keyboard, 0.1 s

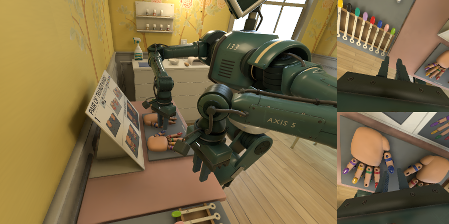R -7 432 613, -1 100 1, -71 -1 71, 24. L 100 345 284, 0 100 1, -43 -1 90, 21. Base. Camera 488, 2 50 87, 100 -4 0

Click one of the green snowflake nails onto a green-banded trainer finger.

R> a5 r3 w23 e2 x3
